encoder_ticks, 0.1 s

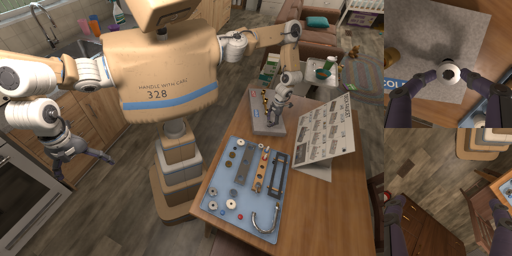R joints 150 49 -129 127 -77 35 69, 296 -336 1163, 0 0 -100, 0 100 0, 126, tips 0 -74 146, 0 74 147. L joints 72 101 -128 104 -35 -8 -105, 100 571 829, 0 0 -100, 97 -22 0, 33, tips 0 26 145, 0 -24 146. Torso joints 594. Base. Camera 663 -113 1663, -62 20 -76, 33 94 -2
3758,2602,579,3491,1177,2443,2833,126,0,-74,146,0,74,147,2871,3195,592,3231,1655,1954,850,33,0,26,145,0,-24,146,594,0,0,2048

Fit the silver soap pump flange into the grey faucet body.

3758,2602,579,3492,1177,2443,2833,126,0,-74,146,0,74,147,2869,3190,585,3227,1665,1953,851,18,0,8,139,0,2,136,594,0,0,2048
